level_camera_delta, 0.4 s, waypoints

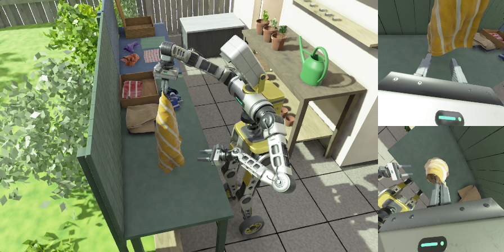R -142 754 1114, -16 97 -20, -98 -12 17, 2. L 34 1119 1009, -91 31 27, 28 0 96, 45. Base. Camera 2112, -2 66 75, 100 3 0

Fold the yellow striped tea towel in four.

R501501501499518498498 L500500500 B500500500
